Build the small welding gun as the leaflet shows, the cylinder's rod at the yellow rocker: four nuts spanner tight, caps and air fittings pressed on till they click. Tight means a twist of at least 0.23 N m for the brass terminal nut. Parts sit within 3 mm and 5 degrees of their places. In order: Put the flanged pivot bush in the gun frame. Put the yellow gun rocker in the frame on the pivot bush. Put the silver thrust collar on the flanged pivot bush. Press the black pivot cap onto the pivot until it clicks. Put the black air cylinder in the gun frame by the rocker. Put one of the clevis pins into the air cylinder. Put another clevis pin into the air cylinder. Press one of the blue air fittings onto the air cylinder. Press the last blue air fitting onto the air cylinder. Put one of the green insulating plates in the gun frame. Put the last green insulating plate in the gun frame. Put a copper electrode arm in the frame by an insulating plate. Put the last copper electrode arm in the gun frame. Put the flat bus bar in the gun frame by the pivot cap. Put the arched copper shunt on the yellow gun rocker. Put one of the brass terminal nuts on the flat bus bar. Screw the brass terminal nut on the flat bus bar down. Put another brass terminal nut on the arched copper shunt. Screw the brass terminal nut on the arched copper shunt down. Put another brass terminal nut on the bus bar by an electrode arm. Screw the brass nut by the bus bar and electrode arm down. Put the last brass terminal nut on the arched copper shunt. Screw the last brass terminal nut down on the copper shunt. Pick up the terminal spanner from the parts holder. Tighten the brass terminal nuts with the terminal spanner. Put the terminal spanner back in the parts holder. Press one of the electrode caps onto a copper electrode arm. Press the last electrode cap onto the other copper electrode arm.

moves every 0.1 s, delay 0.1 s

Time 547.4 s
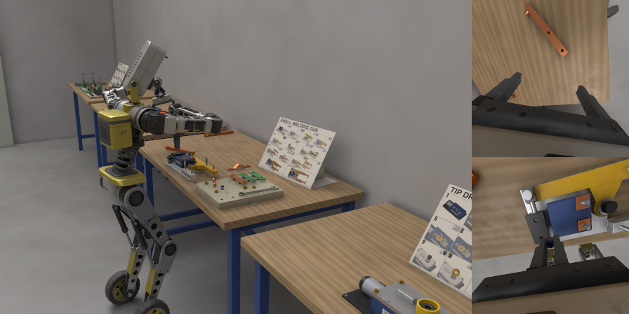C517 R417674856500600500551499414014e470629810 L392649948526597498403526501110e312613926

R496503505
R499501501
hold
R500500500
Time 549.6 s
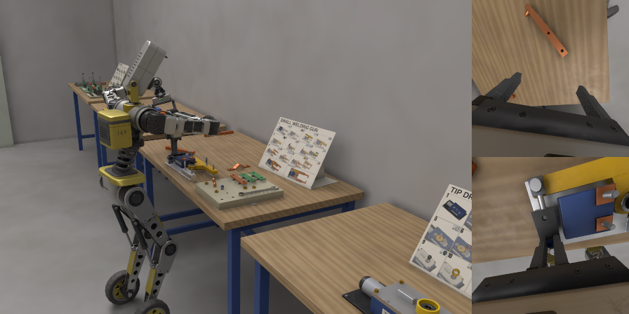C517 R415681858501600501551500414014e469632811 L392648947526597498403526501110e312613926

R500506500
R500502500
R500500500
hold
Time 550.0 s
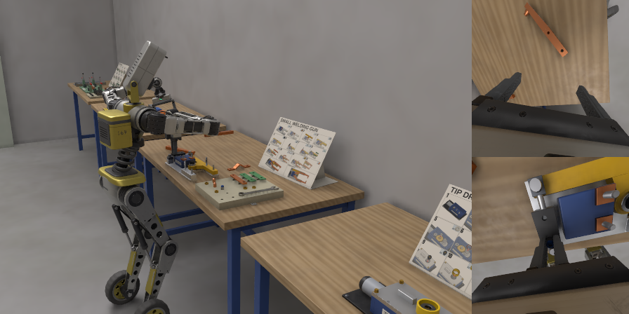C517 R415681858501600500551500414014e469632811 L392649948526597498403526501110e312613926

R500499500
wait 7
R500500500500500500512
hold
R500501500
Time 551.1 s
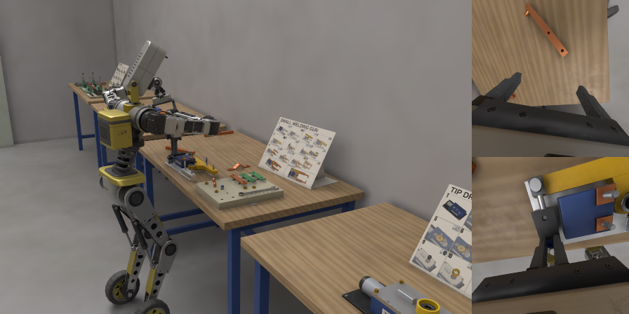C517 R415681858501600500551500414026e469632811 L393648948526597498403526501110e312613926

hold
R500498500
R501484498
R505472495
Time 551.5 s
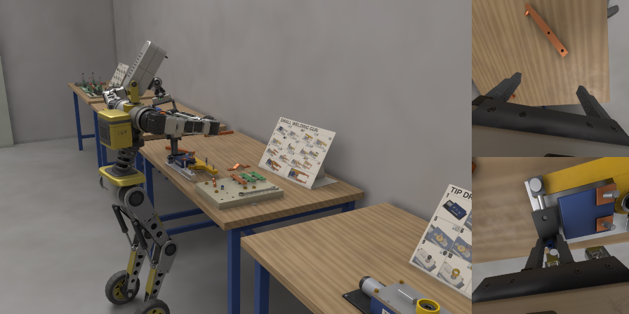C517 R415680858501600500551500414026e469630811 L393649948526597498403526501110e312613926

R518477483
R531488471
R537496465
R538499464500501500505
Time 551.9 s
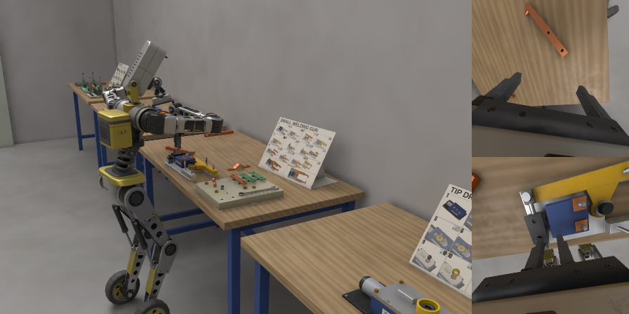C517 R424671849501600501551500414026e477627797 L393649948526597498403526501110e312613926

R539500463
R539500463
R538500463
R538501463
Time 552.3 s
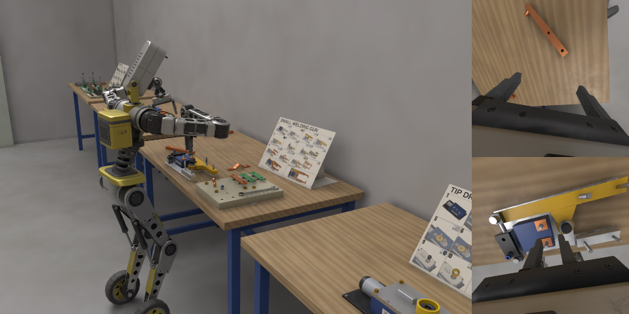C517 R442671833501600501550501413031e482627770 L393648948526597498403526501110e312613926

R537501462499501500500
R536501462
R535502460
R533502458
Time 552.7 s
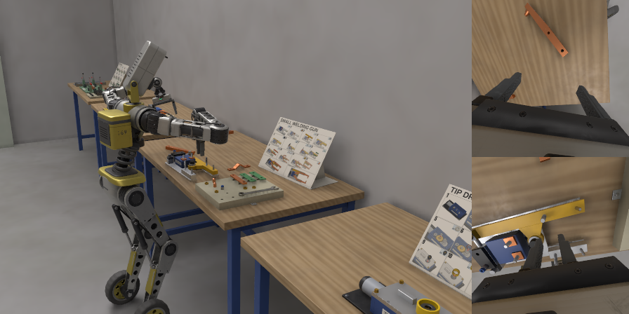C517 R458672816500600501549500413031e478625744 L393648948526597498403526501110e312613926

R529503456
R526505454499501499500
R523505453
R520505451500501500500
